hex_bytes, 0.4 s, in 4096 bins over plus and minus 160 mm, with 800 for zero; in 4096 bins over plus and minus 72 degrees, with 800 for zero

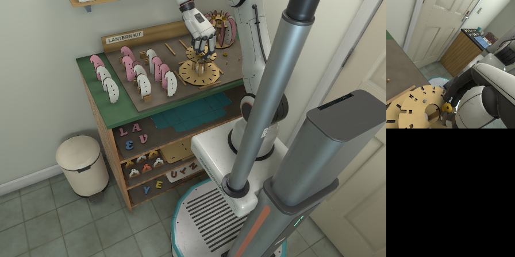R 83 688 1051, 0 100 0, 75 0 -67, 21, tips 22 46 176, 34 89 178, 9 87 177, -13 57 85, -30 57 77. Base. Camera 1699, 5 75 65, 100 -7 0

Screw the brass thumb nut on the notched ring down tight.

7FE8127F08097FE429DB6800800800800800800800800800800800800800800800800800800
